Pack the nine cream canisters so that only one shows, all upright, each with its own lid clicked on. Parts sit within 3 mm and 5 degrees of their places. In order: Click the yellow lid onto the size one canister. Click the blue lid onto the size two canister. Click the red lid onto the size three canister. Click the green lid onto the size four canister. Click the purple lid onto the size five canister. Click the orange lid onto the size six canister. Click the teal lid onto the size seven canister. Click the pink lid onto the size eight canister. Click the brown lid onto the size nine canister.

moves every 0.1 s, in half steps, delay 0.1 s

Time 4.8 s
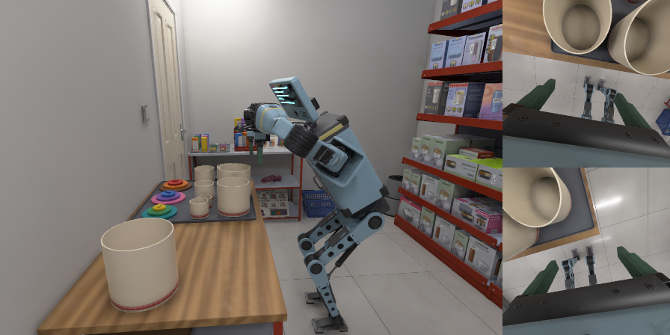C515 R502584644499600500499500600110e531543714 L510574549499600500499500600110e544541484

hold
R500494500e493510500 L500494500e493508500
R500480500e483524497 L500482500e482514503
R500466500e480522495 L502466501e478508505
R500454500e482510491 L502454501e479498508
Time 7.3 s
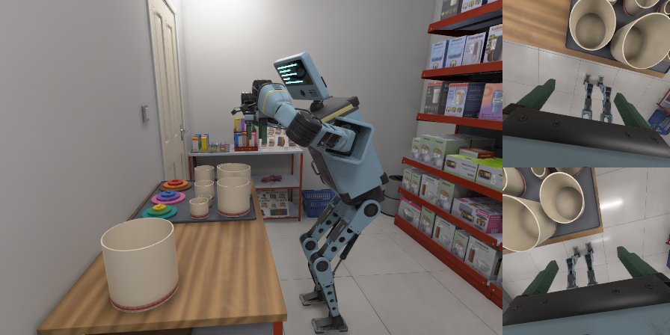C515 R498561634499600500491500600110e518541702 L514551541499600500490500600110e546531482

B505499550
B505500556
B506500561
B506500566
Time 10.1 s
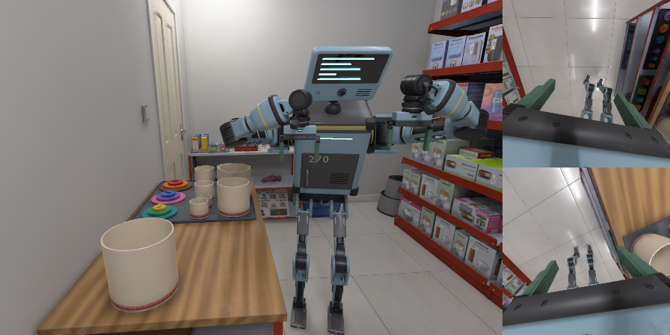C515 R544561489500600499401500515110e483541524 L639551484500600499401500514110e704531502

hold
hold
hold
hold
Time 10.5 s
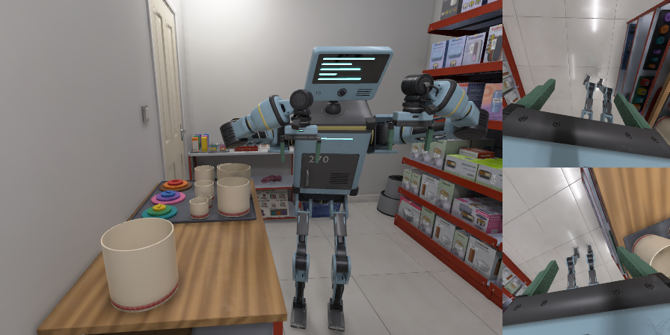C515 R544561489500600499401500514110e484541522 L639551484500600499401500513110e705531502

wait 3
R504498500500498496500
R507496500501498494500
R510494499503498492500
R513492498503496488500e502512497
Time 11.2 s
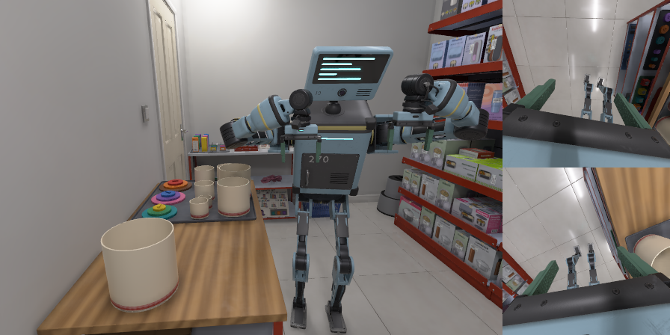C515 R545561489502600499401502513110e484541522 L639551484500600499401500513110e705531502

R514490500502496485500e502518497
R516488501502494482500e502518497
R517484499504494479500e502520497
R517484499505494477500e502522497
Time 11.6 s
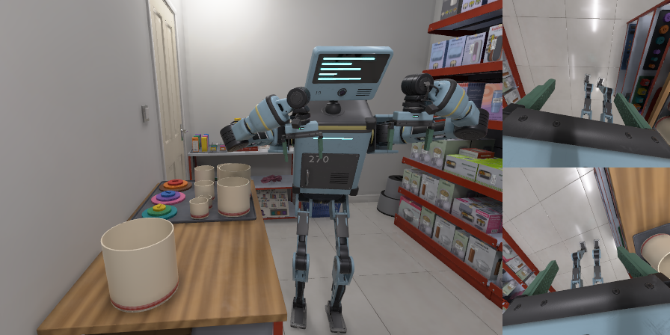C515 R548558489513599502401513510110e484544522 L639551484500600499401500513110e705531502

R520478498504492474500e501520498
R519474500505492470500e501524498
R517472499504492467500e500530500
R515468498503492464500e504532498
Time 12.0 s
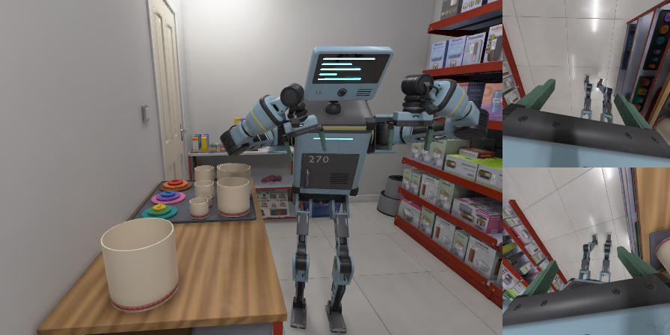C515 R552553489532594506405532505110e485549521 L639551484500600499401500513110e705531502

R514464497503492462500e503534499
R508462495504492460500e502536501
R501456494504492455500e501536503
R494452494503494453500e503540502
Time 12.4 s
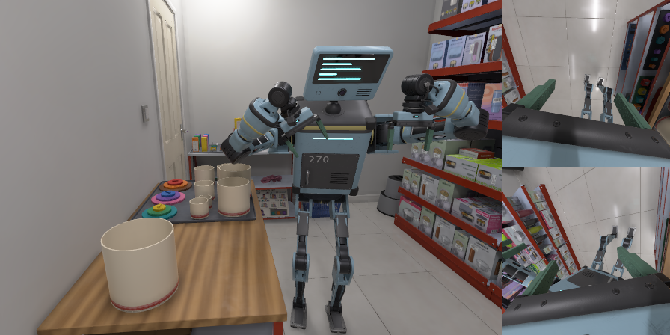C515 R555546488557581511418557501110e485556521 L639551484500600499401500513110e705531502

R488450493502494452500e504544505
R477448491501496449500e503544507
R467448489500498446500e502546508
R454450488499498445500e506550509
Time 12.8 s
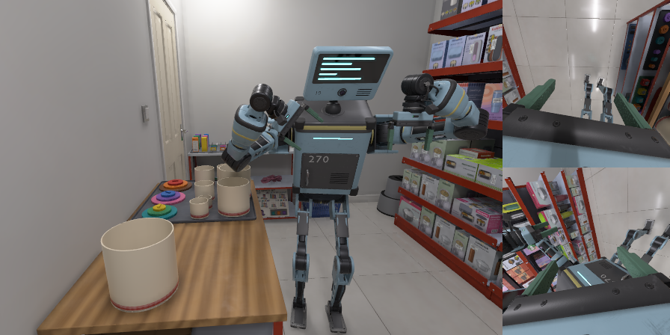C515 R552535486582555515445583498110e486565522 L639551484500600499401500513110e705531503

R441450485498500442500e504550512
R428454484497504440500e504552517
R413460484497506440500e505554519
R398466486496510439500e505552522
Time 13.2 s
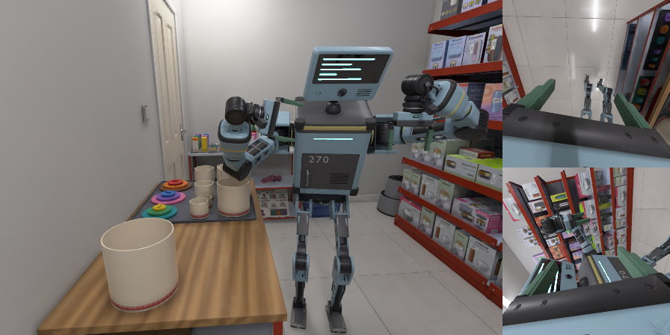C515 R542525484597521515479598497110e487576525 L639551484500600499401500513110e705531502

R385476488497512437500e503554525
R371486491495514436500e505554526
R496502500500500500500 L497500498
R489496498
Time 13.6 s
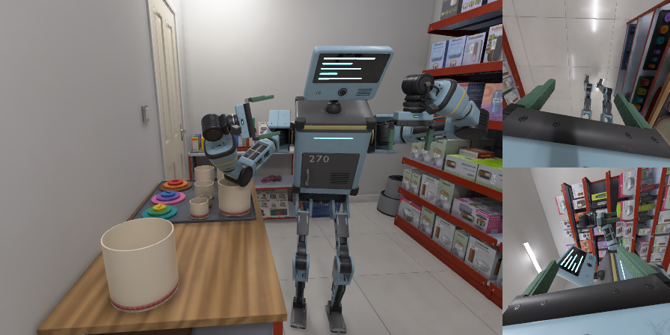C515 R522518482598483509518598493110e487583528 L640550484500600499401500513110e705531503

hold
L496498500
hold
R495502497
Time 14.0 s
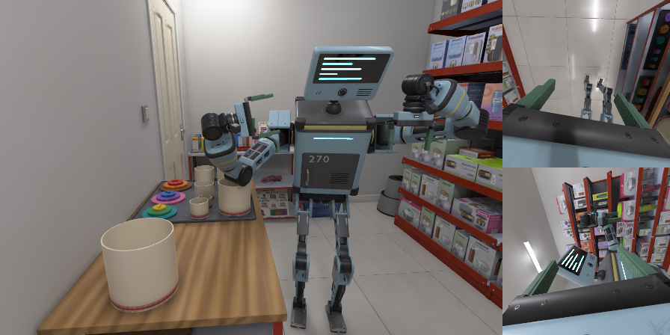C515 R522517483598482508519598492110e487583528 L640551484500600499401500513110e705531502

R496494495
R499490494
R500486496
R503488499
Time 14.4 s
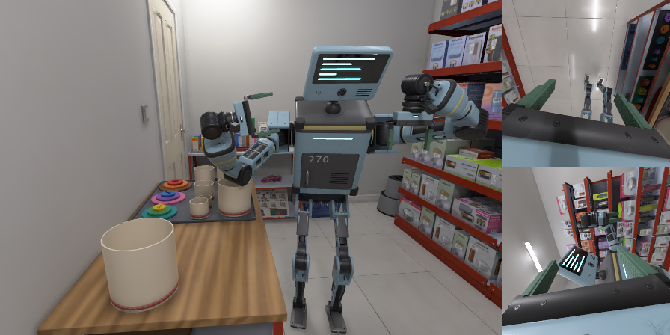C515 R521515482598482509519598492110e487582527 L639550484500600499401500513110e705531502

hold
hold
hold
hold
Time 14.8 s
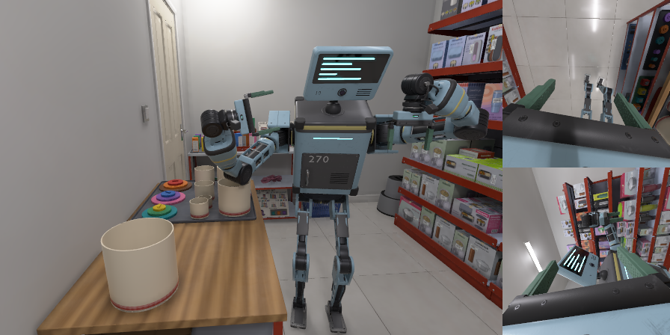C515 R522514482598482509519598492110e487581527 L639550484500600499401500513110e705531502

R497498501
R489486507497498493500
R472470515494496487500
R451454526490492478500
R428440540485488467500
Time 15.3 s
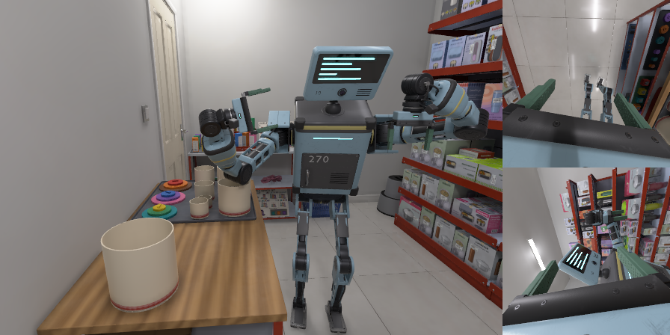C515 R519511483597477510524597490110e487580527 L639550484500600499401500513110e705531502

R406432553480484460500
R386430566475482454500
R366438579469478448500e511476483
R349456588462474444500
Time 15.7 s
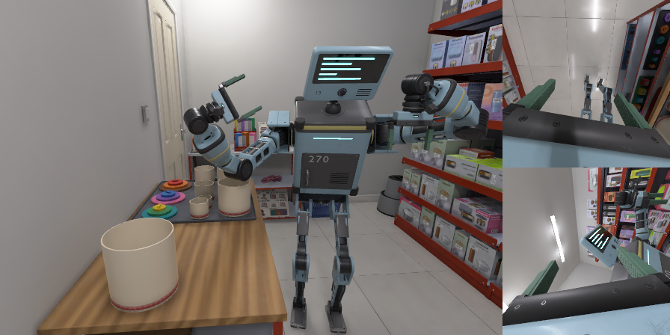C515 R499497495585454526551584481110e487576525 L639550484500600499401500513110e705531502

R339478593458472439500
R334506593455472437500
R336536586450472436500
R345564576447472437500
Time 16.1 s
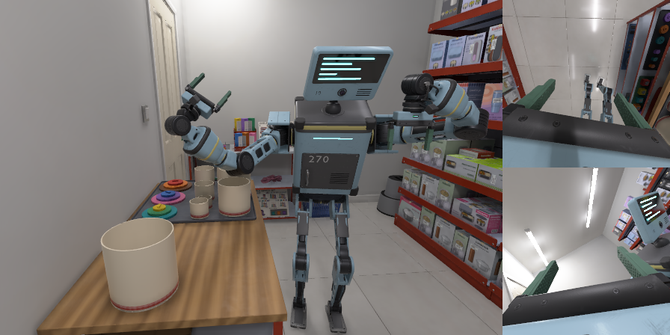C515 R466492515552436557585546474110e489571521 L639550484500600499401500513110e705531502

R362586560448472440500
R383600541450474443500
R405604524453476447500
R427602511457480455500
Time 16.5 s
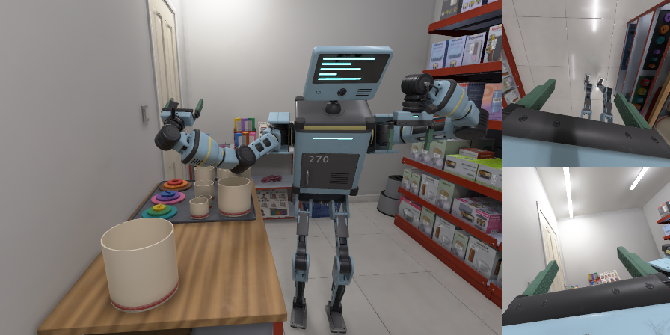C515 R436510528512450586599497484110e491565519 L639550484500600499401500513110e705531502

R448592501465484462500
R465572495472488469500
R480550495480492478500
R490528496489496491500
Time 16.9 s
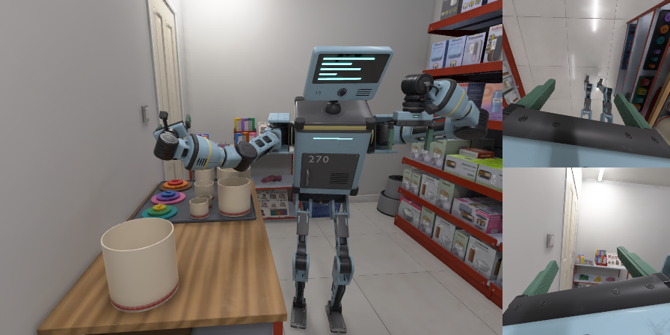C515 R424529529489474596594466501110e492562517 L639550484500600499401500513110e705531502

R497510498495498497500
hold
hold
hold
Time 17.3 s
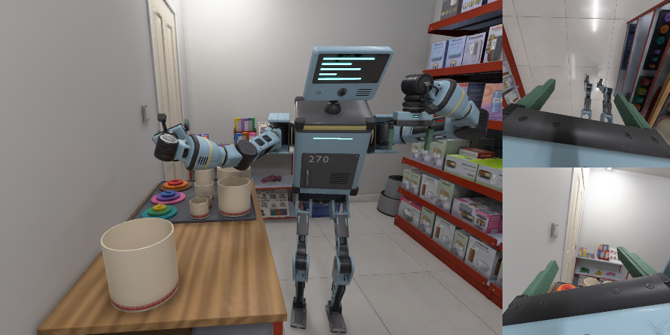C515 R422533528486480597592462505110e493561517 L639550484500600499401500513110e705531502

R498502503
R486508515492498497500
R469522535482498496500
R451538557469498493500e484474507
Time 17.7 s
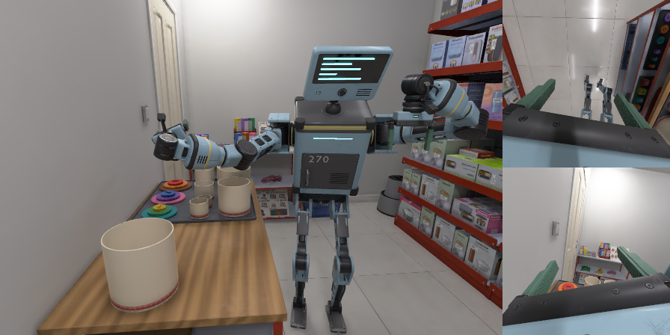C515 R421533529485482597592461507110e492561517 L639550484500600499401500513110e705531502

R439560573458498493500e478468510
R434582579446498492500e473466514
R433604578435500495500e468462520
R438622570424504498500e463460526
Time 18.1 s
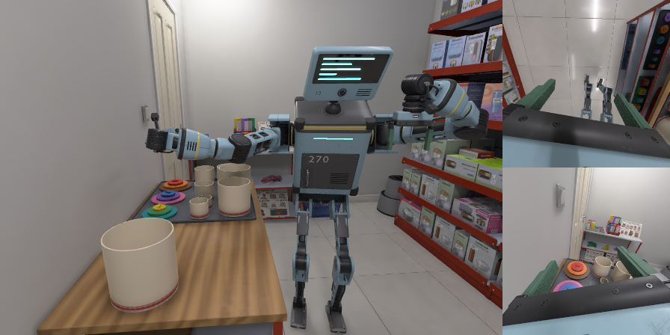C515 R409546544484513598590461520110e488555519 L639550484500600499401500513110e704531502

R448638553417508501500e464460527
R460644530415514504500e466458528
R474640505414522506500e468458532
R484628481416526507500e469464530
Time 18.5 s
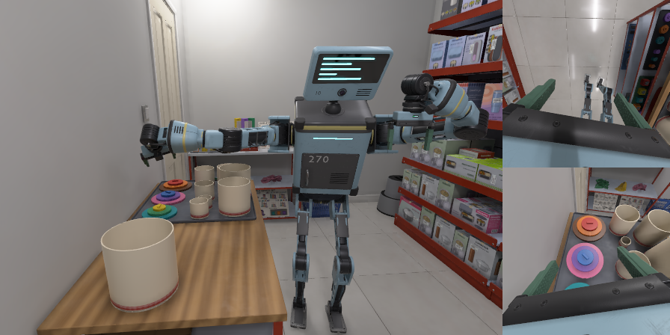C515 R397579555491571570593481532110e480546526 L639551484500600499401500513110e705531502

R490610463421530505500e474470531
R496592453430532503500e475476529
R497568451440532503500e480474528
R500548455452528501500e486478522
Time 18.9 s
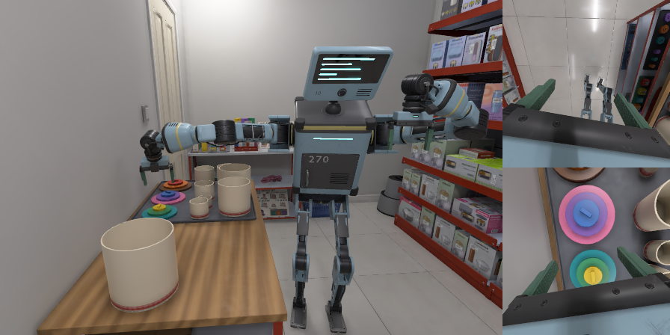C515 R396600548498596527598497517110e473540532 L639550484500600499401500513110e705531502

R501532465467520501500e488486516
R500516477479512499500
R500506488
R501502498497502501500
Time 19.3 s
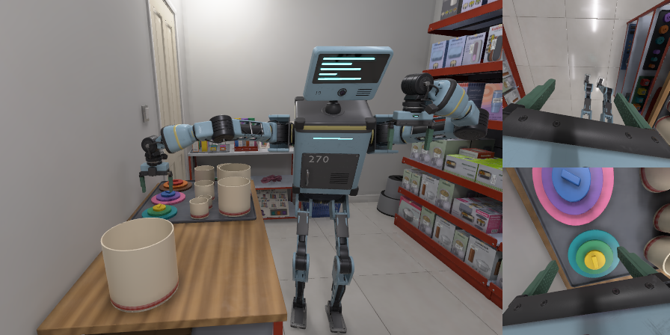C515 R395607540500600500600500501110e471537536 L639550484500600499401500513110e705531502

R500500500
hold
R500500500500498500460
R504494490500498500460
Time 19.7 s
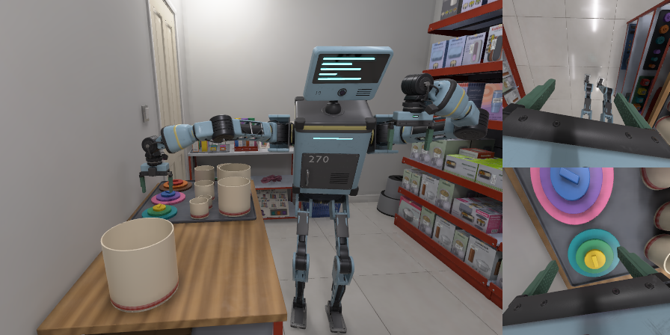C515 R395607540500600500600500501110e471536536 L639550484500600499401500513110e705531502

R508486476500498500460
R513506463500496500460
R515536453500492500460
R513548461501492498466
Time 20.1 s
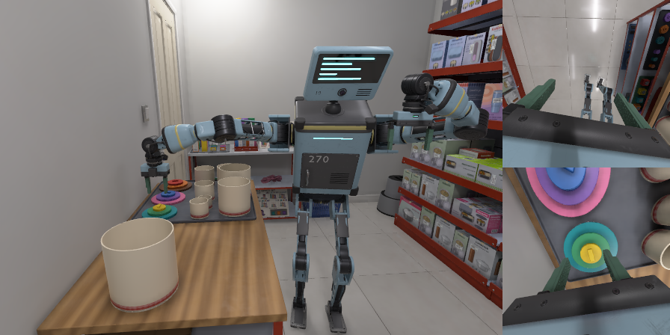C515 R398608534500600499600500504054e472536534 L639550484500600499401500513110e705531502

R505542480
R501524494500498500500
R501508498
hold
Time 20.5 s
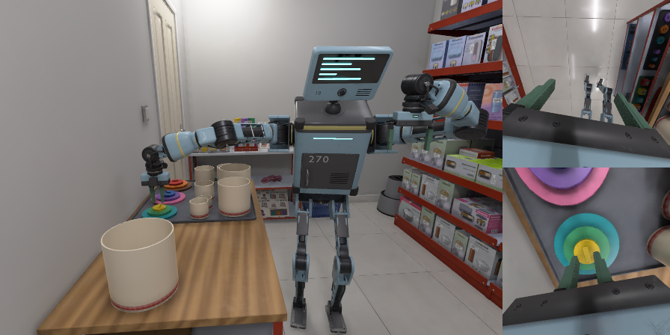C515 R399615529501600500600499507027e473541533 L639550484500600499401500513110e705531502

hold
hold
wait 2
R502504501
R501512503
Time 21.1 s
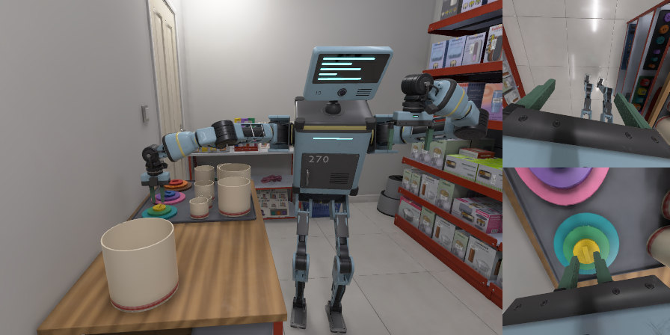C515 R399615529500600500600500507027e473541532 L639550484500600499401500513110e705531502

R501524503
R499530502501500503500
R500520500
R501508498500500500500
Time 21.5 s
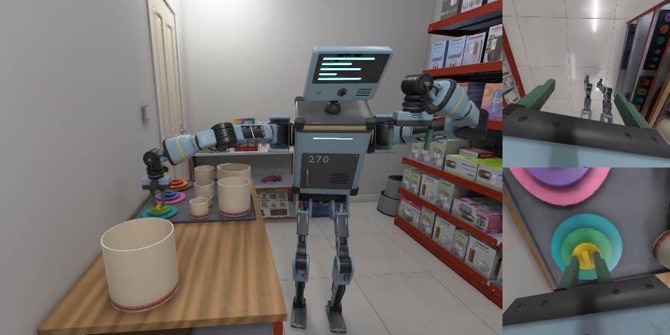C515 R399620530499600500600501507027e473544532 L639550484500600499401500513110e705531502

R500500500
hold
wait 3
R500500500500500500473
hold
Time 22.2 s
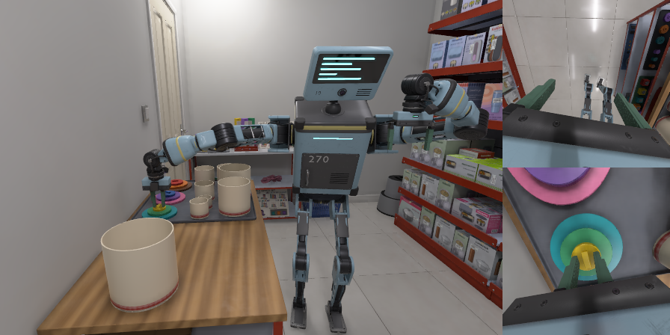C515 R399620530500600500600500507027e473544532 L639550484500600499401500513110e705531502

hold
hold
hold
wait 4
R502480501500506500500
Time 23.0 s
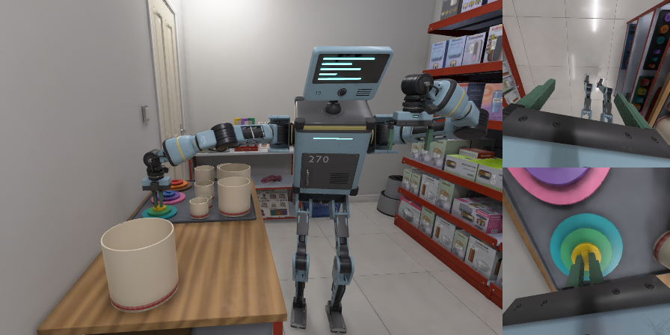C515 R399620530500600500600500507011e473544532 L639550484500600499401500513110e705531502

R502456504500510500500
R513436517500514500500
R523428535500520500500
R535438557500522500500
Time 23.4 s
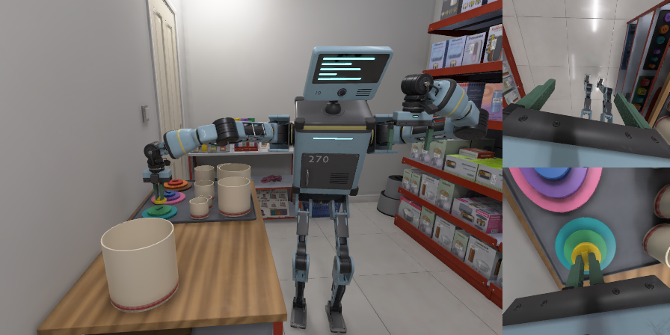C515 R401610533499600500600501498011e475539531 L639550484500600499401500513110e705531502

R545456575500522500500
R549474584501520498500
R551484588501520498500
R551492588501522498500
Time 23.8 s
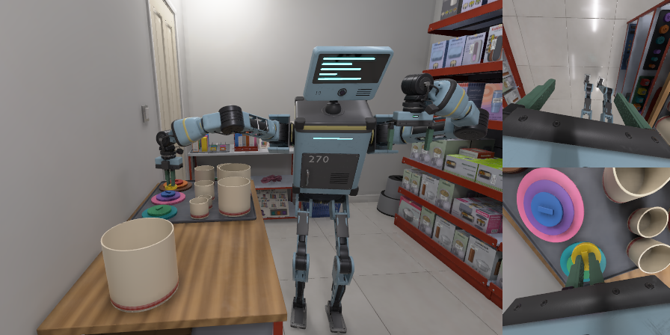C515 R410602549500600500598500482011e481527528 L639550484500600499401500513110e704531502

R551494588502522501500
R553494589503520499500
R553494589501520498500
R551494588500522500500
